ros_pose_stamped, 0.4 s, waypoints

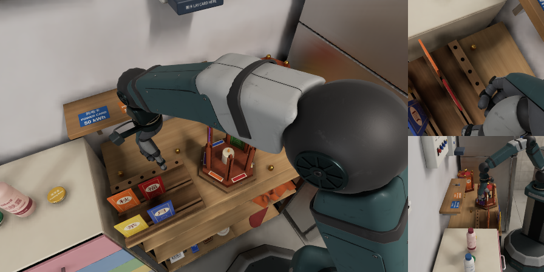R 495 -220 198, -49 35 -80, 65 -47 -60, 16, tips 16 41 124, 23 71 98, 5 73 104. Base. Camera 317 54 730, 13 -58 -80, -98 -20 -1
pose: {position: {x: 0.4953, y: -0.2196, z: 0.1984}, orientation: {x: -0.844, y: -0.432, z: 0.145, w: 0.283}}
gripper: {position: 0.0161}
thumb: {thumb_x: 0.0157, thumb_y: 0.0410, thumb_z: 0.1240}
index: {index_x: 0.0228, index_y: 0.0715, index_z: 0.0977}
middle: {middle_x: 0.0047, middle_y: 0.0728, middle_z: 0.1037}
base: {forward: 0.0000, left: 0.0000, turn_left: 0.000}

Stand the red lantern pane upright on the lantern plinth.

pose: {position: {x: 0.5201, y: -0.1847, z: 0.1600}, orientation: {x: -0.874, y: -0.370, z: 0.123, w: 0.291}}
gripper: {position: 0.0160}
thumb: {thumb_x: 0.0157, thumb_y: 0.0415, thumb_z: 0.1237}
index: {index_x: 0.0228, index_y: 0.0709, index_z: 0.0977}
middle: {middle_x: 0.0047, middle_y: 0.0731, middle_z: 0.1037}
base: {forward: 0.0001, left: 0.0000, turn_left: 0.000}
